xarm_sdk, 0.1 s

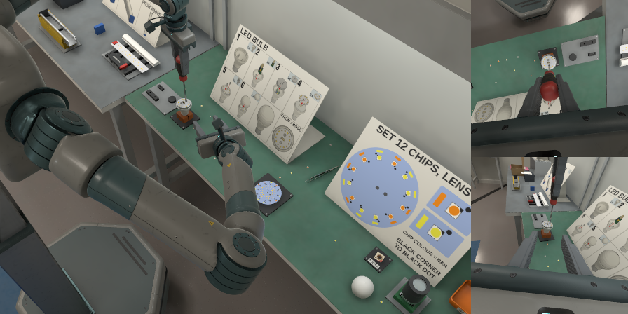R 494 -177 229, 31 86 -41, 94 -34 0, 52. L 584 53 241, 1 1 -100, 8 100 1, 29. Base. Camera -62 -924 1277, 41 45 -79, 74 -67 0
right.set_servo_cartesian([494.1, -177.5, 229.3, -179.9, -66.1, 69.8])
right.set_gripper_position(343)
left.set_servo_cartesian([583.8, 53.4, 240.9, 179.6, 0.7, 175.2])
left.set_gripper_position(191)
base.move(0.0, 0.0, 0.0)

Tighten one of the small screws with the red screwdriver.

right.set_servo_cartesian([494.5, -177.6, 229.1, -179.9, -66.1, 69.8])
left.set_servo_cartesian([583.9, 53.8, 245.7, 179.6, 0.7, 173.0])
left.set_gripper_position(0)
base.move(0.0, 0.1, 0.0)
